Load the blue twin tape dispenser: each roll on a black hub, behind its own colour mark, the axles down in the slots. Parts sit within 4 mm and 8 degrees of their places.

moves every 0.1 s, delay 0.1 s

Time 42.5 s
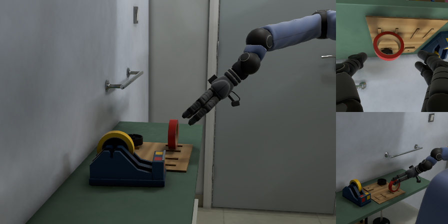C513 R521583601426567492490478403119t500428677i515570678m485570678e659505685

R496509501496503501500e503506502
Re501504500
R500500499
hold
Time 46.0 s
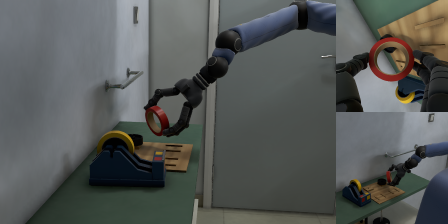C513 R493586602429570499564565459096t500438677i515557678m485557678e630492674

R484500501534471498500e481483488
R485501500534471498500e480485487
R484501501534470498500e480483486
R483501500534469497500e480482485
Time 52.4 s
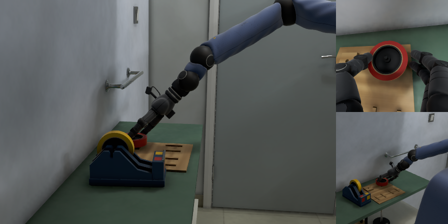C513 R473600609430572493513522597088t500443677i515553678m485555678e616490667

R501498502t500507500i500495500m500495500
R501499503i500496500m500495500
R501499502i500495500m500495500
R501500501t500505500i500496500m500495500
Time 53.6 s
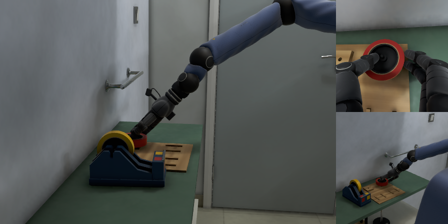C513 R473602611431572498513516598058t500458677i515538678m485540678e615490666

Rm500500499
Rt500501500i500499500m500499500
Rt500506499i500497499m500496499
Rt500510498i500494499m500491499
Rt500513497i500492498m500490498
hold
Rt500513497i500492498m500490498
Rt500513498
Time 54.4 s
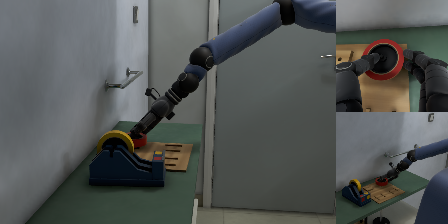C513 R473602611430572497513516598054t500459676i515535678m485538678e615490666

hold
Rt500512498
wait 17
R501497499
R502493499500501499500
R503488498495506500500
R506484496489512500500i500492499
R511485494481519500500e510506507
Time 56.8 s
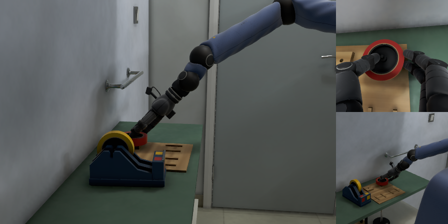C513 R474599611431572498519521596054t500460676i515535678m485538678e617489667

R514488492474526500500e513510509
R517492492469531500500
R518494491466533500500
R518495491465533500500
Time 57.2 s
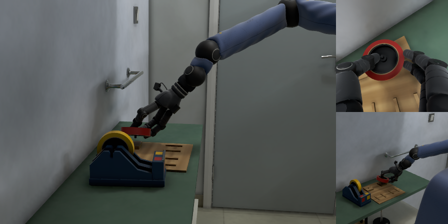C513 R481595607430571497557558559054t500460676i515535678m485538678e623495672

R517494491466533500500e514517509
R518494491466533499500e514513508
R518493490465533499500
R518494491465533499500
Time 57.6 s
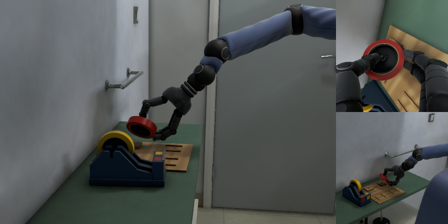C513 R488593604429570496570570491054t500460676i515535678m485538678e630501676

R518495491466532499500
R517493492465532499500e515514508
R517493491465533499500e514512506
R518493490465533498500e513513506
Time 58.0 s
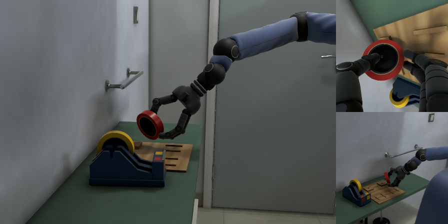C513 R495591602428569494555552435054t500460676i515535678m485538678e636507678

R518495491465532498500e514512506
R517495491465531498500e514511507
R517493492466531498500i500491498e514510504
R517494492467530498500e514509506
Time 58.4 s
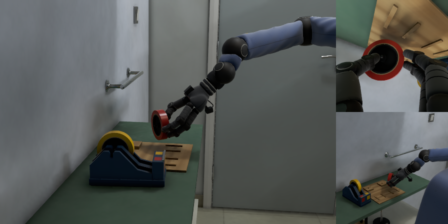C513 R503589598428569493510500400054t500460676i515535678m485538678e641512680

R516496491468529498500e513510505
R513501493473524498500e511510504
R509503495480517499500i500492498
R506506496489510500500
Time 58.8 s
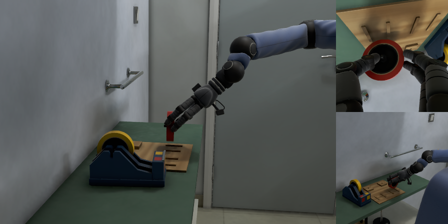C513 R508589595427568492477465409054t500460676i515535678m485538678e645515682

R503503498496504500500
R501502498
R501500498500500500500
hold
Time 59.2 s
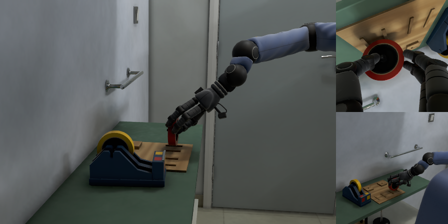C513 R509591595427568492471458414054t500460676i515535678m485538678e646516682

hold
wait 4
R501497499
hold
hold
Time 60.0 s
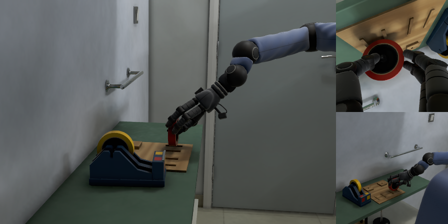C513 R510591595427567492471458414054t500460676i515535678m485538678e646516682

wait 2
R501501499
R501503499500500501500
R501506500501500502500
R502507500501500502500
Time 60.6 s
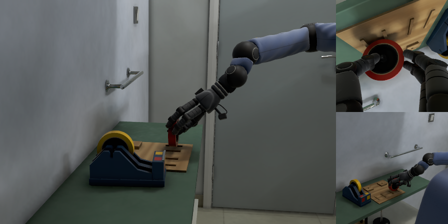C513 R510592595426567492472458414054t500460676i515535678m485538678e647518682

R502505499500500502500
R501502498t500509499i500494499m500493499
Rt500503500i500498500m500498500
R500499498t500499500i500501500m500501500
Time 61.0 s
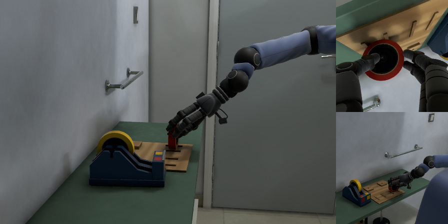C513 R510594595425565492473458414054t500459676i515535678m485538678e648520682

Rt500498500i500502500m500502500
Rt500497500i500503500m500503500
Ri500503500m500503500
hold
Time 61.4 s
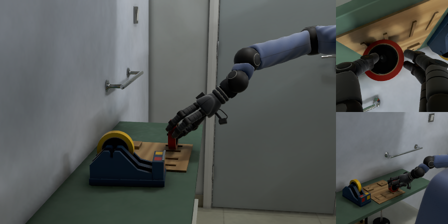C513 R510595595425565492472458414060t500456677i515537678m485540678e648520682

Ri500504500
R501498499t500501500
R504497498i500503500
R507494498
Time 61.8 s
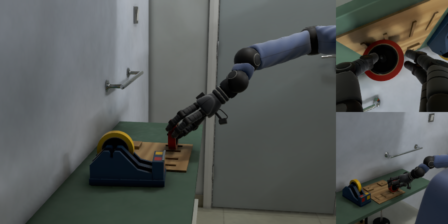C513 R510594595425565492473458414063t500456677i515541678m485542678e648520682

R512488498501499499500
R515481499503496498500t500504500i500496500m500496500
R512472500507488496500t500505500m500495500e510478504
R505466504511480492500t500505500i500495500
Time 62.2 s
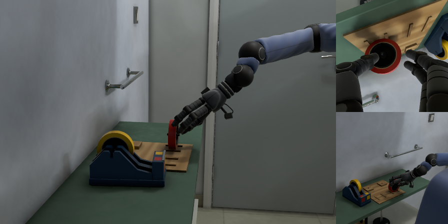C513 R516587595427568489479463410058t500459677i515539678m485539678e652515684

R497464509515471489500t500505500i500495500m500495500
R492468511518464487500t500504500i500495500m500495500
R488474512518459486500t500504499i500498500m500497500e470467489
R487481512516456487500t500502500i500498500m500498500e463467485
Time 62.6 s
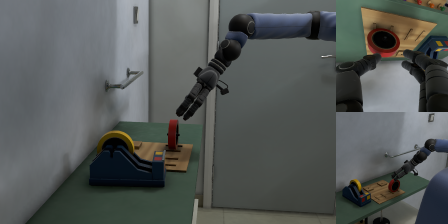C513 R513575600452584474530488405047t500465676i515535678m485534678e645501681

R488489512513456489500t500504499i500498499m500498499e461472483
R489494511510458490500t500500501i500499500m500499500e458476481
R489499510507460492500t500499500e454480477
R489500510504461493500e453480474
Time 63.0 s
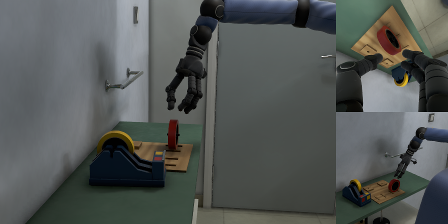C513 R509574604478591466574492433045t500466677i515533678m485533678e629490674

R490501509502461494500e451474469
R490500508500463494500e448461460
R491499507499467495500e450458456
R493497506499476497500e461467462
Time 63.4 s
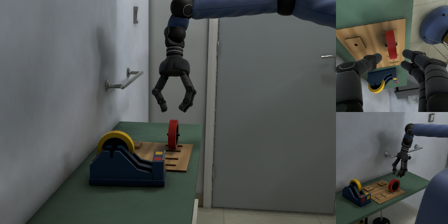C513 R505575609508591460598485485046t500465676i515534678m485533678e609476659

R496497504500485498500e474482474
R500498502501493499500
hold
hold
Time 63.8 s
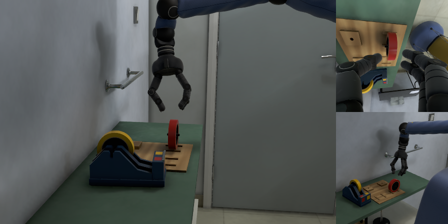C513 R505574610513591461598484494046t500465676i515534678m485533678e603471652

hold
hold
R501503496t500501500i500499500m500499500
R502507495t500502500m500498500
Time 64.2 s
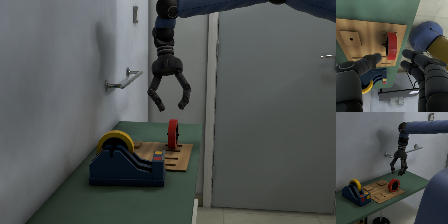C513 R505575609513591461598484494046t500465676i515533678m485533678e603471652

R504514493500499500500t500507498i500495499m500495499
R505517490t500505500i500496500m500496500
R505519489t500505499m500496499
R504517491t500500501m500498501
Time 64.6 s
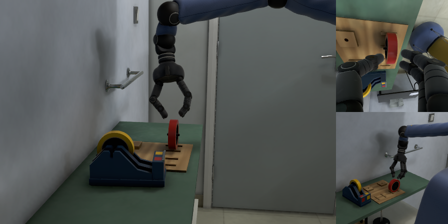C513 R507583606513591461598484495035t500471676i515529678m485528677e602475653

R503512494t500508501i500491501m500491501
R502506495t500510501i500489501m500489501
R501502497t500511500i500488500m500493500
Rt500505500i500494500m500494500
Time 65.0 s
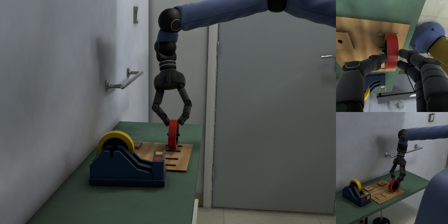C513 R507586605513591461599484495021t500477677i515522679m485521679e602478654

Rt500504498i500497498m500496498
Rt500509496i500493497m500491497
Rt500515494i500489495m500488495
Rt500515494i500488496
R501498499t500515494m500488496
